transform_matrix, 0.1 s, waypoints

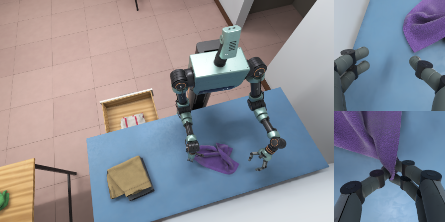R 461 -203 872, 10 1 -99, 89 -44 9, 0, tips 0 -5 146, 12 7 146, -12 6 146. L 592 217 932, 38 -49 -79, -91 -34 -23, 60, tips 0 39 146, 12 -38 147, -12 -38 146. Base. Camera 682 -376 2301, -40 3 -91, 16 99 -4
right matrix: 0.441 0.891 0.105 0.461 0.896 -0.444 0.006 -0.203 0.052 0.091 -0.995 0.872; gripper: 0.000; thumb: 0.000 -0.005 0.146; index: 0.012 0.007 0.146; middle: -0.012 0.006 0.146
left matrix: 0.156 -0.914 0.375 0.592 -0.806 -0.337 -0.486 0.217 0.571 -0.227 -0.789 0.932; gripper: 0.060; thumb: 0.000 0.039 0.146; index: 0.012 -0.038 0.147; middle: -0.012 -0.038 0.146
base: 0.000 0.000 0.000

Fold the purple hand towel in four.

right matrix: 0.452 0.886 0.107 0.461 0.891 -0.455 0.003 -0.205 0.052 0.094 -0.994 0.872; thumb: 0.000 0.023 0.127; index: 0.012 -0.014 0.135; middle: -0.012 -0.015 0.135
left matrix: 0.178 -0.911 0.372 0.591 -0.811 -0.350 -0.469 0.214 0.557 -0.218 -0.801 0.932; gripper: 0.055; thumb: 0.000 0.035 0.146; index: 0.012 -0.035 0.147; middle: -0.012 -0.035 0.146
base: 0.000 0.000 -0.001
